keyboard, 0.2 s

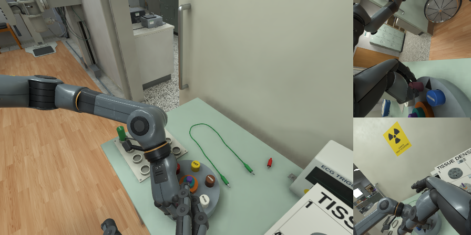R -43 274 101, -29 29 91, 94 -11 33, 96, tips 17 -13 122, 29 106 123, 6 107 125, -18 107 121. L -2 471 197, 46 89 0, 1 0 100, 18, tips 17 -29 124, 25 -63 125, 6 -64 124, -14 -43 56. Base. Camera 554, -1 67 74, 100 2 0

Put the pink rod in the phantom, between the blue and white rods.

L> f9 x15
